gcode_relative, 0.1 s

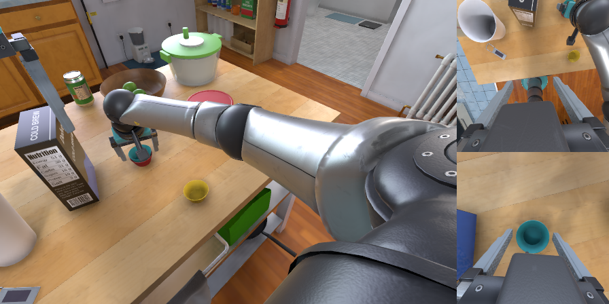R 599 -188 40, 37 -10 -92, -28 -96 -1, 80. L 401 -16 332, 0 0 -100, 0 -100 0, 80. Camera 70 -54 531, 52 -47 -71, -67 -74 0

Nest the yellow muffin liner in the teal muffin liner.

T1 G91 G1 X-1.4 Y-0.1 Z6.9 A0.0 B0.0 C0.2 S80.0
